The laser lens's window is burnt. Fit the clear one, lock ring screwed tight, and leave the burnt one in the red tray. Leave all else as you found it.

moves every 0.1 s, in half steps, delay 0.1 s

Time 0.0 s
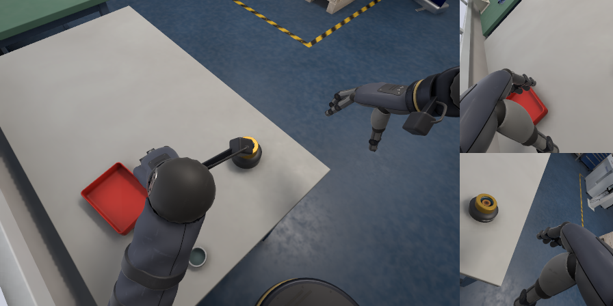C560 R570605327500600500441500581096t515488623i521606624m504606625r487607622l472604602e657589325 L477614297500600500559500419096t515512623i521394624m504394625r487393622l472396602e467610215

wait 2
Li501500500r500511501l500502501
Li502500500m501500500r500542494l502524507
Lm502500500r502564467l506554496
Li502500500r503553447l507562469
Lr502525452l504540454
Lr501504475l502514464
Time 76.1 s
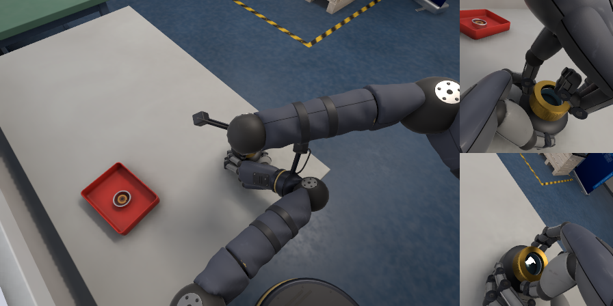C560 R516637336499600500534500594056t515511625i524582626m506582626r491540559l479540554e588576318 L517647334492559580599500511078t515499624i524405625m506406625r490457556l478458551e491617242

R500500500500392500500t500496500i500505500m500505500
R500500500500390500500t500496500r500500502l500499502e592496533
R500500500500390500500r500500504l501498503
R500500500499392502500t501504500i500496500m500495500r499500506l500499506e580506520
R502500501499406502500t501504500e561502512
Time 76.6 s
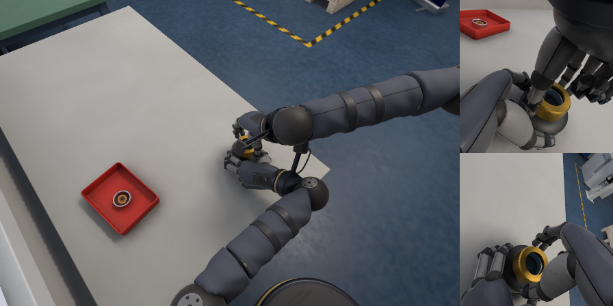C560 R516637336501600500443501582066t514506625i524587626m506587626r491540561l479539555e609574326 L517647334492559580599500511078t515499624i524405625m506406625r490457556l478458551e491617241

R502498501500418503500m500495499
R499500502499432502500t500504500i500497500
R499500502499464502500t500506500i499497500m500495499l501500499
R500500500499500502500t501520498i499490499m500489498r500501498l501501498
R500500497500538500500t502534493i498483498m500483496r500500497l501500497e493500499
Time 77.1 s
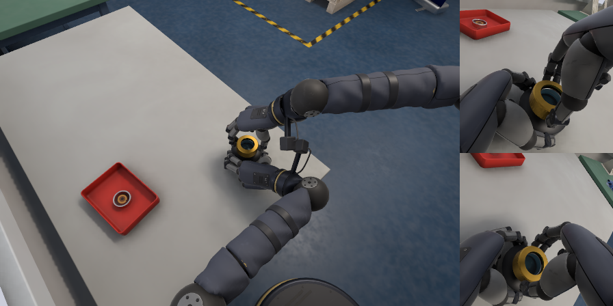C560 R516637336500600500404500528056t515511625i524582626m506582625r490540566l478539560e619577329 L517647334491559580599500511078t515499624i524405625m506406625r490457556l478458551e491618241

R498500499500566500500t503534491i499482497m500482495
R500500500500584500500t503527494i499484498m500484496r500500497l501500497
R500500500500598500500t502518497i499489499m500488498r500500497
R497500500500608500500t502512498i499492499m500491498l501501498
R497500500500610500500t501509499i499494499m500493499r500501497l500500498e408494472
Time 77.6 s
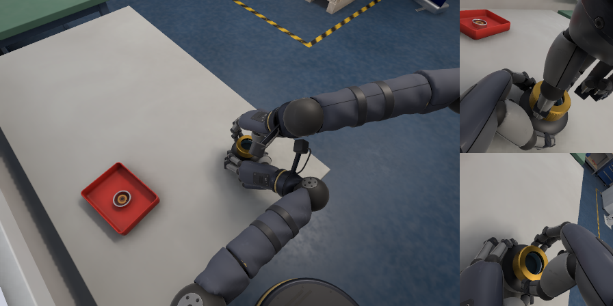C560 R517637336500600499439501579052t515514624i525581625m506581625r490540562l479539556e612576327 L517647334492559580599500511078t515499624i524405625m506406625r490457556l478458551e491618241

R498500499501610498500t501507500i499496500m500494500l500500498
R498498499501612498500t502506500i499497500m500496500r500501497l500500498e400508457
R500498497501590498500t502505500i499498500m500497500r500501499l500501499
R500500497501546498500t502504500i499498500r500501500l500501500
Rt502503500i499498500r500500502l500500502
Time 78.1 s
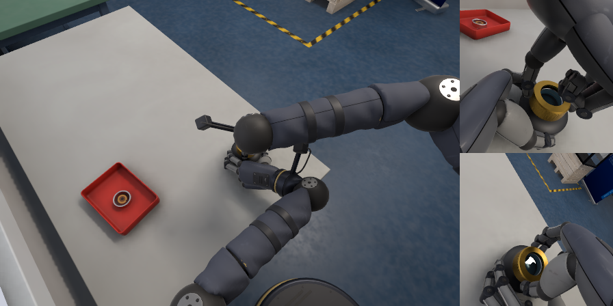C560 R516637336500600500531500595054t515511625i524581625m506580626r490541558l479540553e589577318 L517647334492559580599500511078t515499624i524405625m506406625r490457556l478458551e491617241

Rm500497499r500500503l500500503
R500500500t501504500
Rt500502500i500499500m500498500r500500501l500500501
R498498499t499500500i500499500m500499500r500500498l500500499
R498498499500480500500t500499500i500501500m500501500r500500498
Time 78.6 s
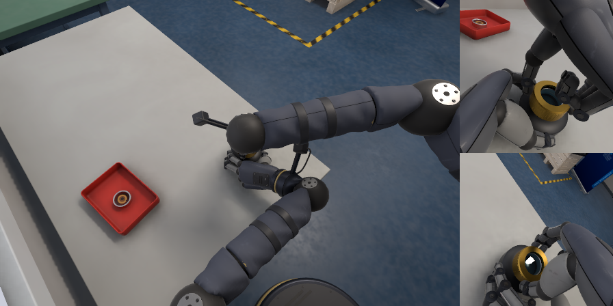C560 R516637336500600500536500593055t516511625i524582626m506581626r490541561l478540556e587578318 L517647334492559580599500511078t515499624i524405625m506406625r490457556l478458551e491617241

R499500502500436500500t500497500i500503500m500503500e552484525
R499500502500402500500t500496500i500504500m500504500l500500499
R502498501500392500500t500495500i500504500m500506500r500500501l501500500
R503500500499390502500t500497500i500503500m500504500r500500502l501499502e595500533
R500500500499390502500r500500503l501498503
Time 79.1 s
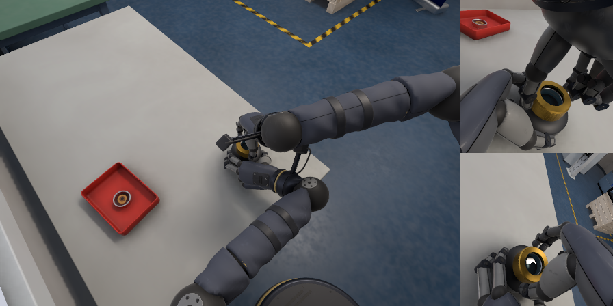C560 R516637336500600500465500594065t515507625i524586626m506587626r490541560l478540554e602575324 L517647334491559580599500511078t515499624i524405625m506406625r490457556l478458551e491618241

R500498500500396500500t500505500i500496500m500495500r500499506l500499505e570508517
R502500501500408500500t500505500l500500504e552504510
R500500503499418502500m500495500e535504506
R499500502499444502500t500499500i500501500m500499500
R499500502499476502500t500510500i500495500m500495499r500500499l500500499e507502501
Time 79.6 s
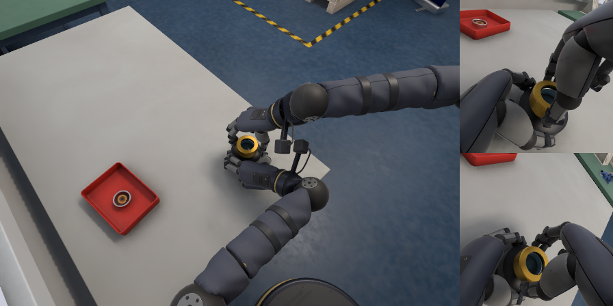C560 R516637336501600500406501533058t515510625i524583626m506583626r490540566l479539560e618576328 L517647334491559580599500511078t515499624i524405625m506406625r490457556l478458551e491618241

R500500503499514502500t501525496i499488499m500488497r500500497l501500497
R502500501499552502500t503540490i498480497m500480495
R500500500500572500500t502530493i498485498m500485496r500500497l501501497
R499500502500586500500t501521497i499489499m500489498r500500497l501501497
R499500502500600500500t501513498i499493499m500492498e432478482
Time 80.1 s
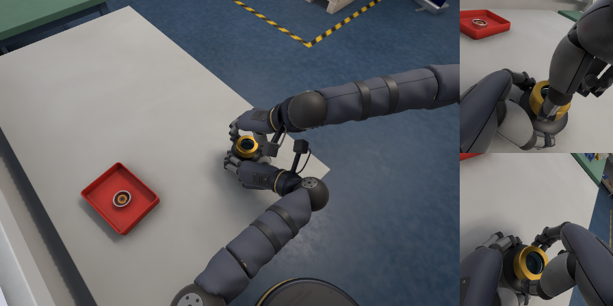C560 R516637336500600499423500563052t515514625i524581626m506581625r490540563l479539556e616574328 L517647334491559580599500511078t515499624i524405625m506406625r490457556l478458551e491618241

R499500502500608500500t500508499i499496499m500495499r500500497l500500498
R499500502501610498500t500505499i499498499m500497499r500500497l500500498
R500498500501610498500t500503500i499499500m500498500l500500498e404502461
R500498500500608500500t500503500i499500500m500499500
R500498500500576500500t500501500i500499500m500499500l500501500
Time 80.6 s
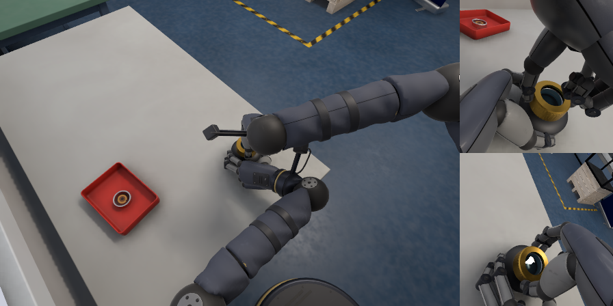C560 R516637336499600500513500599055t515512624i524582625m506581625r491540559l479540553e595572321 L517647334492559580599500511078t515499624i524405625m506406625r490457556l478458551e491617241

Rt500501500i501500500m500500499r500500501l500500501
R501500498498474499500t501499500i500501500m500501500
R500500500498424499500t501497500i500503500m500503500e561478527
R500500500500398500500t500496500i500504500m500504500
R503500500500390500500t500495500i500504500m500504500r500500502l500500502
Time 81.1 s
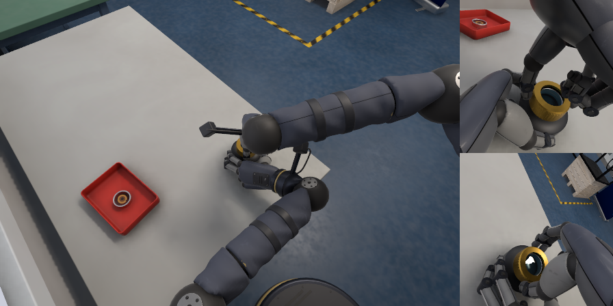C560 R516637336500600500499500600059t515510625i524584625m506584625r491540559l479540554e593572320 L517647334492559580599500511078t515499624i524405625m506406625r490457556l478458551e491617241

R501500498500390500500i500503500r500500503l501499503e594504532
R500502500500390500500t500502500i500498500m500498500r499500506l500499506
R500500500500400500500t500505500i500494500m500495500e565504516
R500500500499416502500l500500503
R499500502499426502500t500504500m500496500
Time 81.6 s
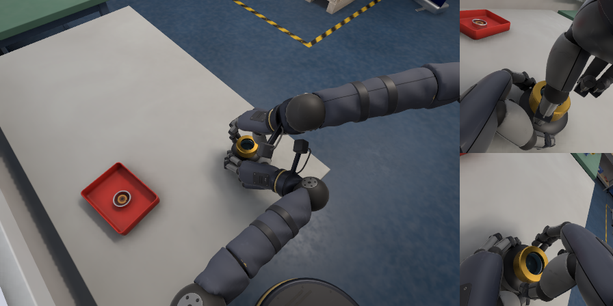C560 R516637336501600500417501555059t515509625i524583625m506583625r490540565l479539559e614572327 L517647334492559580599500511078t515499624i524405625m506406625r490457556l478458551e491617241

R500502500499450502500t500506500i500497500
Rt501519498i499491500m500492499r500501498l500500498
R500502500499518502500t502531493i499485498m500486496r500500497l501500497e500502500
R500500500499552502500t501529494e488498498
R500500500500572500500t501524495m500487497r500500497l501501497
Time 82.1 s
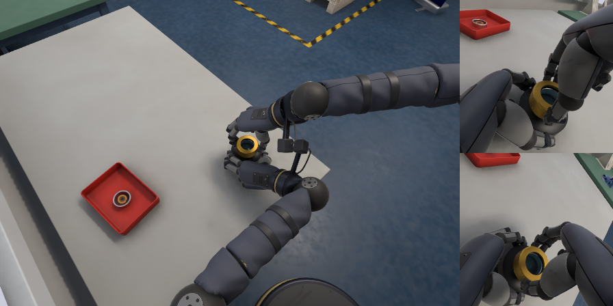C560 R516637336500600500408500540052t515514624i524581625m506581625r490540564l479539558e618575328 L517647334491559580599500511078t515499624i524405625m506406625r490457556l478458551e491617241

R497500500500588500500t501516498i498490499m500490499r500500497
R499500502500602500500t501510499i499493500m500493500l500500498e432482482
R500500500500608500500t501508500i499495500m500495500r500501497l500500498
R500500500500610500500t501506500i499496500m500496500l500500498e406496468
R500500500498610499500t501505500r500501498
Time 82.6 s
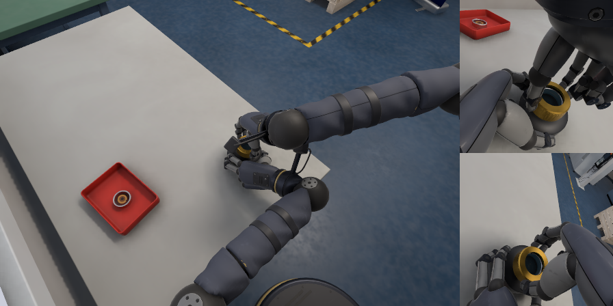C560 R516637336499600500474500597053t515512625i524581626m506581626r490541560l479540554e605572325 L517647334492559580599500511078t515499624i524405625m506406625r490457556l478458551e491618241

R500500500500608497500t501504500i499497500m500498500r500501499l500501499
R500500497500572497500t500502500i500499500m500499500l500501500e436508467
R500500497t500501500i500501500m500501500r500500501l500500501
R500500500500468500500t500498500i500502500m500502500r500499501
R500502500500418500500t500497500i500503500m500503500
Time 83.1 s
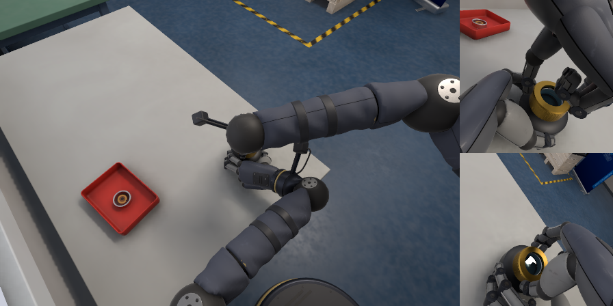C560 R516637336500600500533500595056t515511625i524582626m506582626r490541559l478540554e587574317 L517647334492559580599500511078t515499624i524405625m506406625r490457556l478458551e491617241

R502500501500394500500t500496500i500504500m500504500e590486539
R503500500500390500500t500495500i500504500m500504500r500500502l500500502
R500500500500390500500t500497500i500503500r500501503l501499503
R500500500498390499500t500502500i500498500m500497500r500500506l501499505e584512524
R500500500499402502500i500496500m500495500e562498513
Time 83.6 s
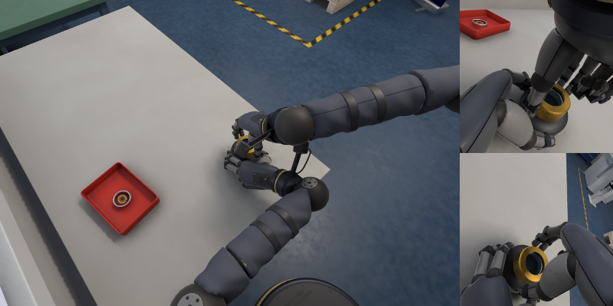C560 R516638336501600500439501580066t515506625i524587626m506587626r490541562l478539556e608573326 L517647334492559580599500511078t515499624i524405625m506406625r490457556l478458551e491618241

R500498500500416503500
R499498502499426502500t500503500i500496500m500497500
R500500503499454502500t500503500m500499500
R499502502499488502500t500503500
R500502500500526500500t500508499i499496499m500495498e497506500
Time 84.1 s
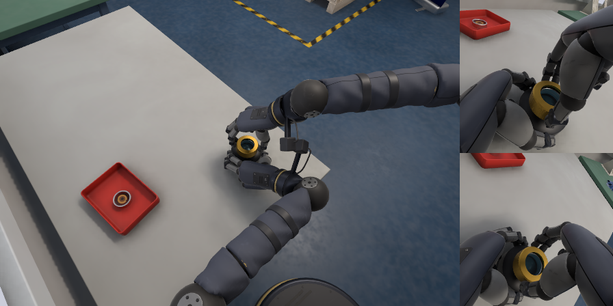C560 R516637336500600500404500529056t515511625i524582626m506582626r490541566l479539559e619576328 L517647334491559580599500511078t515499624i524405625m506406625r490457556l478458551e491617241

R500500500500560500500t501521497i499490499m500488497r500500497l500500498
R500500500499580502500t503532493i498484497m500483495
R500500500500594500500t502525496i499487499m500486497l501500497
R500498500500604500500t502520497m500487498r500500497l501501497
R499498502500608500500t501514498i499491499m500490498e414492475
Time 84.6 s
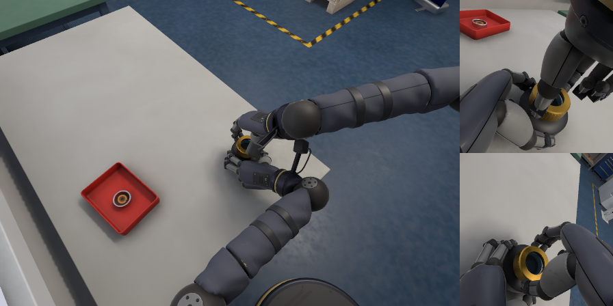C560 R516638336500600499442501582052t515514624i524581625m506581625r490541563l479539557e612574327 L517647334492559580599500511078t515499624i524405625m506406625r490457556l478458551e491618241

R497498500501610498500t501510499i499493499m500492499r500500497l500500498
R498498499501610498500t501508499i499495499m500494499r500500497l500500498e403506460
R500498497501600498500t501505500i499497500m500497500r500500498
R500498497501560498500t500502500i500499500m500499500r500500501l500501500
R500498497498508499500t500499500i500501500m500501500l500500501
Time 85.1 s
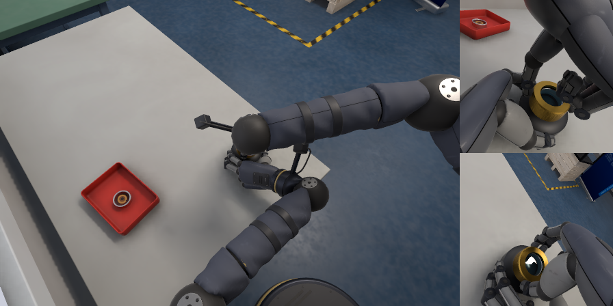C560 R516638336499600500534500594054t515512624i524581625m506581626r490541559l479540553e589576318 L517647334492559580599500511078t515499624i524405625m506406625r490457556l478458551e491617241

R500498500498452499500t500498500i500502500m500502500e536484517
R500498500500410500500t500497500i500503500m500503500
R501500498500392500500t500496500i500504500m500504500r500500501l501500501
R503502500500390500500t500496500i500505500m500505500r500500502l500500502e594496535
R502502501500390500500m500503500l500500503
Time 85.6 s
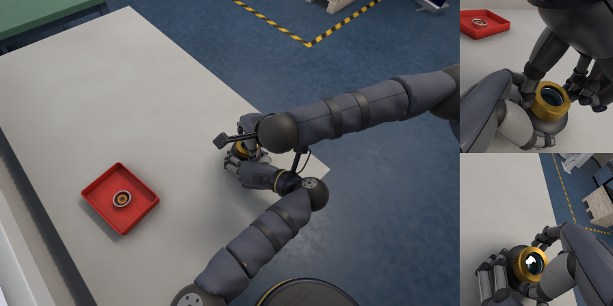C560 R516638336500600500470500596062t515508624i525585625m506585626r490540561l479540555e600574323 L517647334492559580599500511078t515499624i524405625m506406625r490457556l478458551e491618241

R500500500500394500500t500505500i499495500m500495500r500500505l500499504e575504519
R500500500499406502500t500508500i499496500m500496499r500500503
R499498502499418502500t501521498i499489499m500490498r499500500l501500500e540510508
R500502503499432502500t500502500i500499500m500498500r500500501l500500501
R500500503499464502500t500513499i499492500m500492499r500500499l500501499
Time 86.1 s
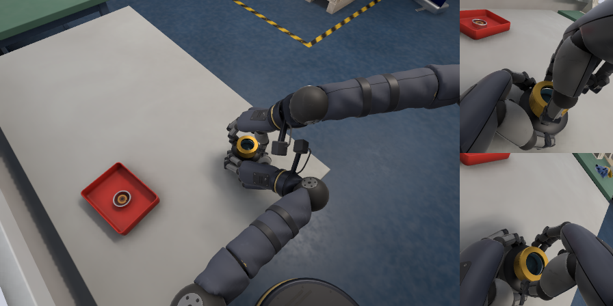C560 R516638336500600500407500538054t516513624i524582625m506582625r490540564l479539558e618575328 L517647334492559580599500511078t515499624i524405625m506406625r490457556l478458551e491617241

R499500502499500502500t501524496i499488499m500487498r500500497l500500498
R499502502500538500500t500523496m500488497r500500497e494510500
R500502503500566500500t500521497m500489498r500500497l501501497
R502502501500584500500t500513498i499493499m499492498r500500497
R500502500500598500500t500510499i499495499m499494499l501501498e439480485
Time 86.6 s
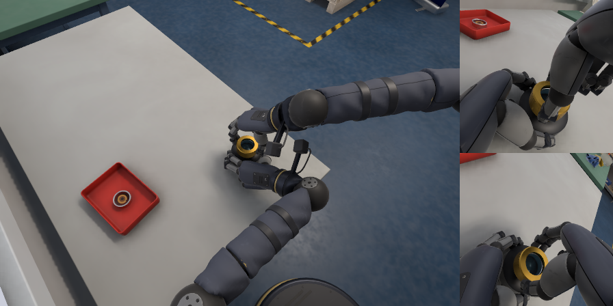C560 R516638336500600500419500559052t515513625i524580625m507581625r490540562l479540556e617577328 L517647334492559580599500511078t515499624i524405625m506406625r490457556l478458551e491617241

R499502502500606500500t500507499i499496499m500495499r500500497l500500498
R499500502500610500500t500505500i500497500m500496500r500501498l500500498 Lt502454492i499525499m499522498
R500500500500610500500t500504500i500498500l500501498e406502465
R500500500500610500500t500504500i500499500m500497500r500501501l500501500
R501500498500588500500l500500502
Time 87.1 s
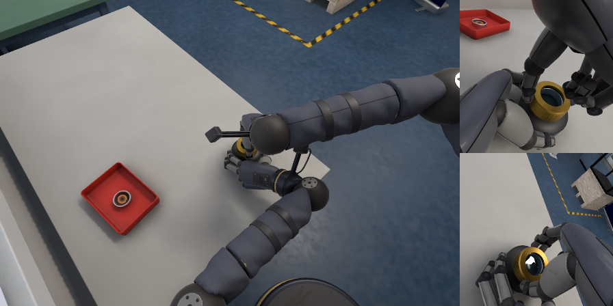C560 R516638336499600500507500600054t515512624i524581625m506582625r490541558l479541553e597575322 L517647334492559580599500511078t515499624i524405625m506406625r490457556l478458551e491618242

R501500498500544497500t500507499i499498500
R501500498t500508499i499496500m500495499l500499501
R501500498500502500500t500508499r499501499l500500499
Rt500507500r499501498l500501498
Rt500506500
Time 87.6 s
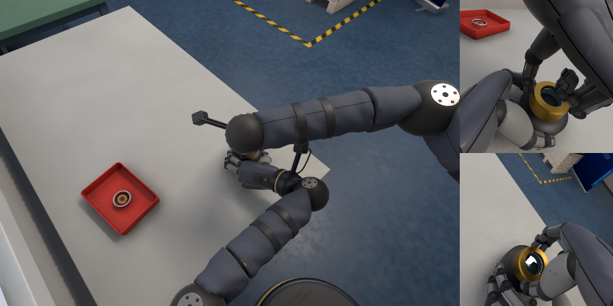C560 R516638336500600500537500593054t515512624i524581625m507582625r490542559l478540554e587578317 L517647334492559580599500511078t515499624i524405625m506406625r490457556l478458551e491618242

Rt500503500i500498500m500497500r501500500l501500500
R503500500500498500500t500501500i500499500m500499500r501499501l500499501
R503500500500476500500t500499500i500501500m500501500e522488511
R502500501498434499500t500497500i500503500m500503500
R502500501498404499500t499496500i500504500m500504500e581486537
R502500501499392502500t499495500i500505500m500505500r500500502l500500501
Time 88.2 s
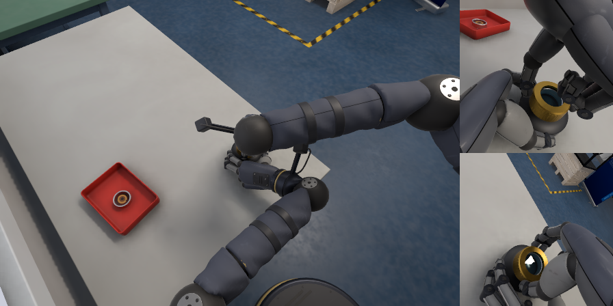C560 R516638336500600500515500599057t516511624i524583625m507583626r491541559l478540554e592576320 L517647334492559580599500511078t515499624i524406625m506406625r490457556l478458551e491617242

R501500498499390502500m500503500r499500503l501499503e594498532
R500500497500390500500r499500504l501499504
R500498500500396503500t500505500i500495500m499495500r500499505l501499505e574508518
R500498503500408503500t500505500i500495500r500499504e556504511
R500498503499418502500m500495500e535504506
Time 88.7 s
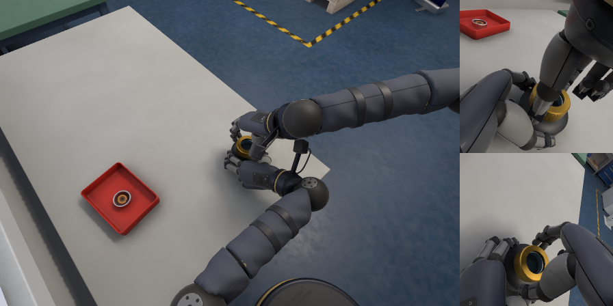C560 R517638336501600500424501565065t515507624i524587625m507587626r490541563l479539558e615576328 L517647334492559580599500511078t515499624i524405625m506406625r490457556l478458551e491617241

R499500502499442502500t500501500i499500500m500499500e516506503
R499500502500474503500t500511499i499494500m500495499r500500499l500500499
R499500502499514502500t501525496i499487499m500488497r500500497l500500497
R500500500499550502500t503538490i499480497m500481495l501500497
R500500500500568500500t503528494i499486498m500486496r500500497e471470491
